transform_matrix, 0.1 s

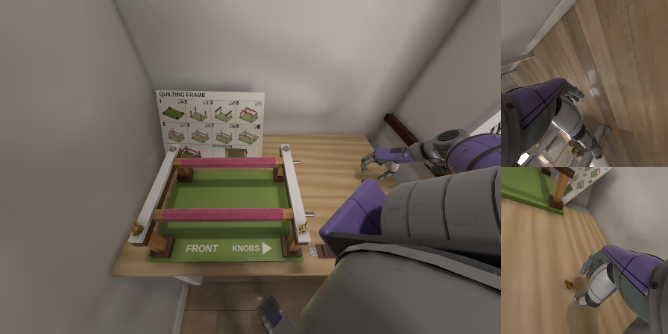R 141 -671 816, 0 0 -100, 99 15 0, 42, tips 15 18 124, 24 75 125, 6 75 125, -10 40 66. L -195 246 483, -65 -65 -40, 31 -70 64, 96, tips 15 12 123, 21 -106 124, 4 -106 125, -13 -107 122. Base. Head -40 50. Camera 140 -50 1325, 49 -42 -76, -64 -76 0
right matrix: -0.146 0.989 -0.005 0.141 0.989 0.146 0.003 -0.671 0.004 -0.004 -1.000 0.816; gripper: 0.042; thumb: 0.015 0.018 0.124; index: 0.024 0.075 0.125; middle: 0.006 0.075 0.125; ring: -0.010 0.040 0.066
left matrix: 0.696 0.313 -0.646 -0.195 -0.291 -0.699 -0.653 0.246 -0.656 0.643 -0.395 0.483; gripper: 0.096; thumb: 0.015 0.012 0.123; index: 0.021 -0.106 0.124; middle: 0.004 -0.106 0.125; ring: -0.013 -0.107 0.122
base: 0.000 0.000 0.000
head: -0.700 0.868

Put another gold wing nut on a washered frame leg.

right matrix: -0.145 0.989 -0.007 0.141 0.989 0.145 -0.001 -0.671 0.000 -0.007 -1.000 0.812; gripper: 0.041; thumb: 0.015 0.018 0.125
left matrix: 0.696 0.312 -0.647 -0.195 -0.292 -0.700 -0.652 0.246 -0.656 0.643 -0.396 0.483
